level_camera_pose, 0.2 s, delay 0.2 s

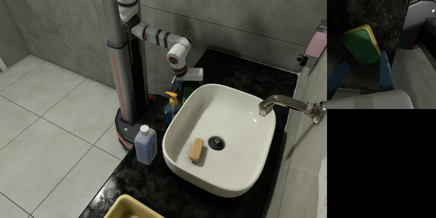R 83 742 806, 15 98 14, -98 12 18, 86. Camera 1534, 0 74 67, 100 0 0
R521685452515598514402512518086

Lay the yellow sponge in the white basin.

R523693453516598513402514517086
